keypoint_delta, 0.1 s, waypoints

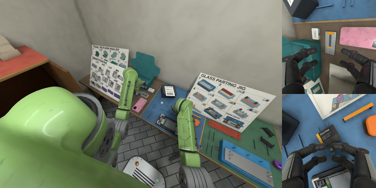R 290 655 367, 24 90 36, 54 19 -82, 11, tips 18 -14 130, 18 14 130, -18 14 131, -18 -14 131. L -6 584 544, 24 90 37, -49 44 -76, 59, tips 18 37 138, 18 -37 138, -18 -38 138, -18 38 138. Base. Camera 697, 0 76 65, 100 0 0

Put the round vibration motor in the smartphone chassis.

R502497502505503496479512479t500500500i500500500m500500500r500500500 L500500500498502497502498503t500500500i500500499m500500500r500500500 B500500500
